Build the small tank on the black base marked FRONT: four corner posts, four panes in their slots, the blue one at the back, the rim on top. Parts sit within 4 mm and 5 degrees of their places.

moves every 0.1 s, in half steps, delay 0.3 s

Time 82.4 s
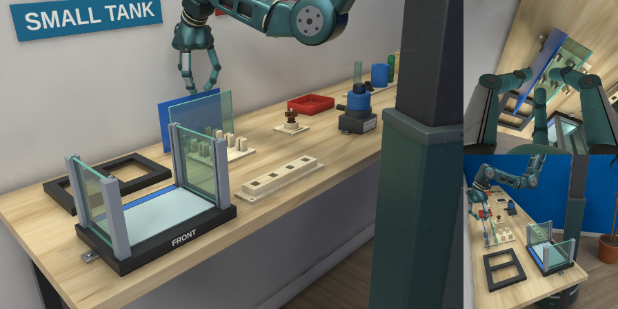C523 R475562504500600500567500426028t500478653i520511653m481511652e541521457

R501556498t500503500i497498500m502499500
R501546498t500504498i495497498m505497498
R501532498t500513494i484491492m516491492
R500516500t500502499i498499499m502499499
Rt500508497i490494495m509495495
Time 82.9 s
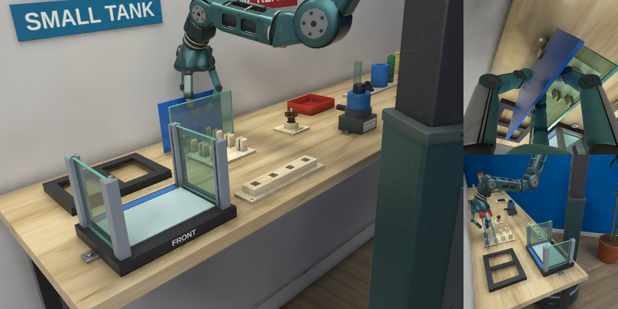C523 R475576504501600500567500426026t500479653i519511653m481511652e543522456

R500500500t500507497i491495495m508495495
Rt500511495i486492492m513492492
Rt500519489i480488485m520489486
Rt500523485i477487480m523487481
Rt500524485i475486479m524486480
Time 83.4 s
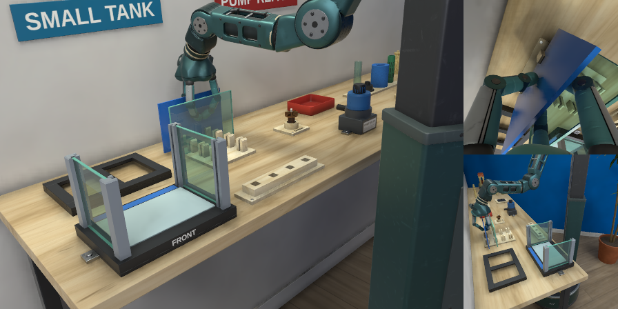C523 R475579504500600500567500426003t500487649i507504647m493504647e543522455

hold
hold
R500480500m524486479
R500460500
R498434499
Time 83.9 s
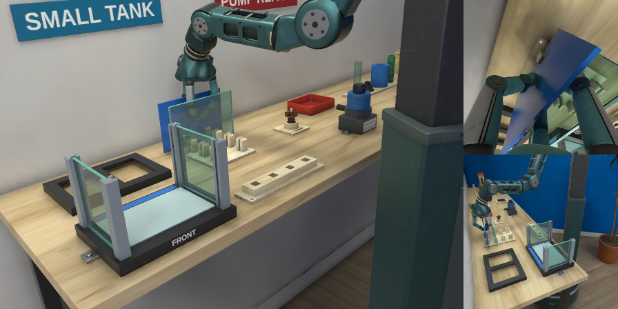C523 R475579504500600500567500426000t500488649i505503647m494503647e543522455

R494416493
R483408473
R472414452
R458428433
R450442421
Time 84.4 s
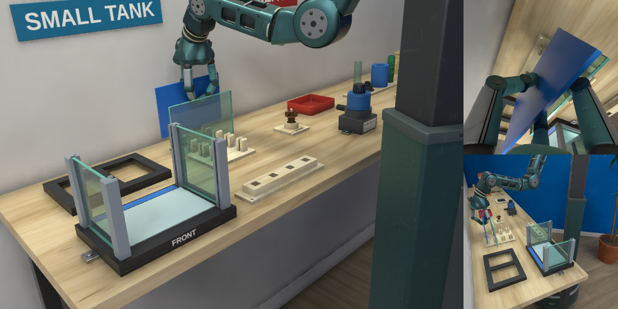C523 R474565503500600500567500426000t500488649i505503647m494503647e540521456

R449454414497500501500
R448460411
R453466409
R460470403497500501500
R468476398
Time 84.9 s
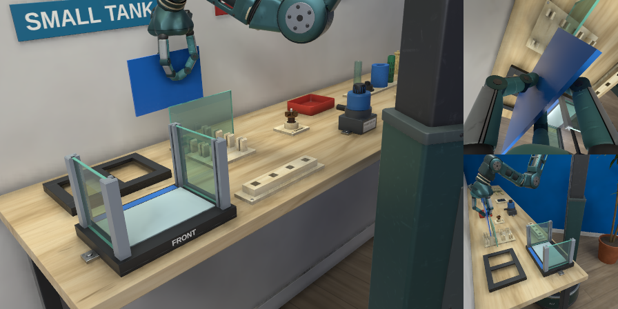C523 R463548484499600500567500426000t500488649i505503647m494503647e531517450

R476480395497500503500
R487484391
R496488390497500503500
R506494392497500503500
R512498392497500503500
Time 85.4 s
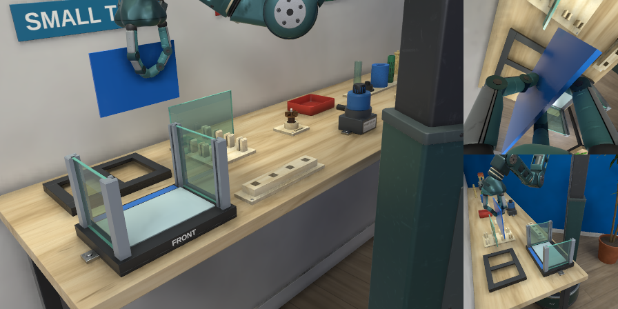C523 R454542457498600498567500426000t500488649i505503647m494503647e525515438

R512500397497500503500
R511502405497500503500
R511506427
R506508453
R502506479
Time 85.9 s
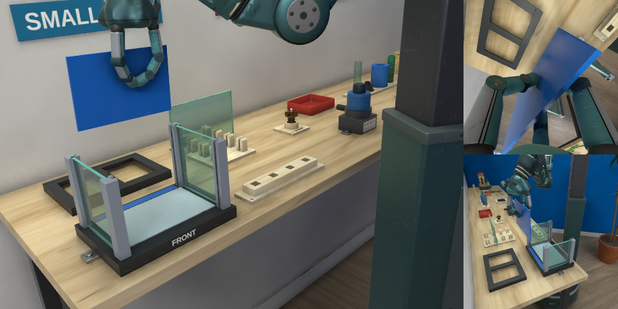C523 R456541429495600496567500426000t500488649i505503647m494503647e527516426

hold
R500498500497500501500
hold
hold
R504500502
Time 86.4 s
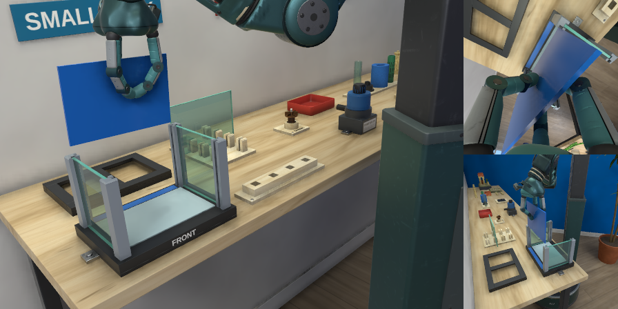C523 R457542420495600495567500426000t500488649i505503647m494503647e528516424

R504504502499498497500
R504508502
R500510500
R502510501
R504506502
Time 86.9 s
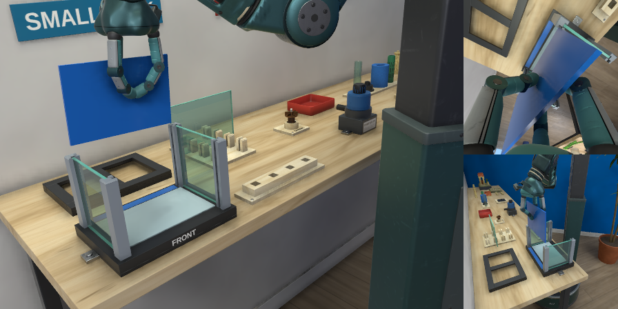C523 R457543420496600494567499426000t500488649i505503647m494503647e528516424

R504504502
R504504502
R500506500503500497500
R498506499504500495500
R495512496504500495500
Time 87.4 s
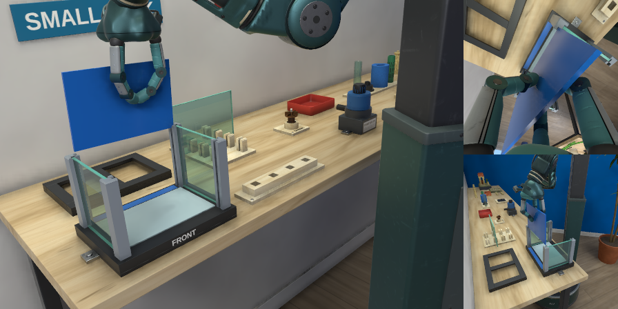C523 R458545421496600494567498426000t500488649i505503647m494503647e529517425

R495518496504500495500
R497512497
hold
hold
hold
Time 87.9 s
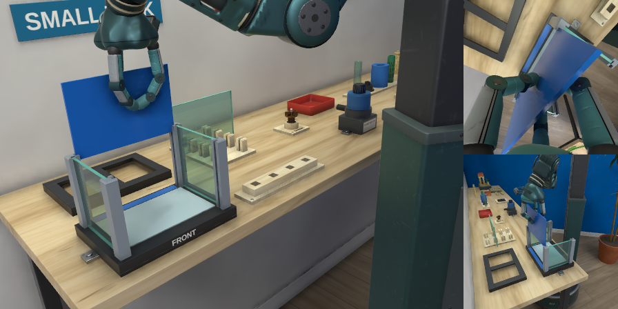C523 R457548420500600498567498426000t500488649i505503647m494503647e528516423

R500516500
R500536500
R500554500
R500566500
R500572500
